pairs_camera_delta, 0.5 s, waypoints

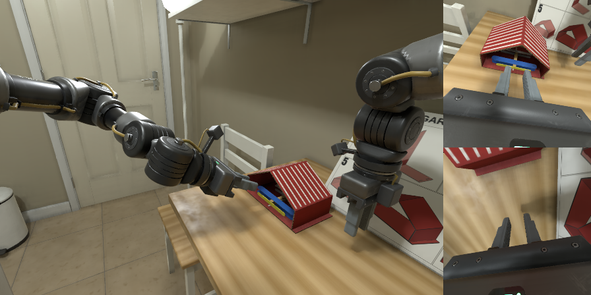R 269 156 439, -1 93 38, 88 -17 44, 26. L 64 85 531, 78 29 56, 47 33 -82, 24. Camera 374, 1 -93 -37

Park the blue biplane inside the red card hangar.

R: position x=+0 y=+0 z=+0 | L: position x=-6 y=-3 z=-3 rotation rx=+0.0 ry=-0.1 rz=+0.1
